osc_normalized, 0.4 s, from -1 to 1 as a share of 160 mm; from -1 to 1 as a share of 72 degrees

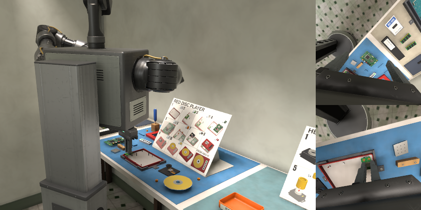R 329 49 39, 0 0 -100, 43 90 0, 13. L 419 334 241, 0 0 -100, 100 9 0, 110. Base. Camera -797 -669 622, 87 43 -25, 44 -90 1

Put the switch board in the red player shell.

[0.006, -0.004, -0.029, 0.000, 0.000, 0.000, 1.00, 0.000, 0.000, 0.000, 0.000, 0.000, 0.000, -1.00, 0.000, 0.000, 0.000]
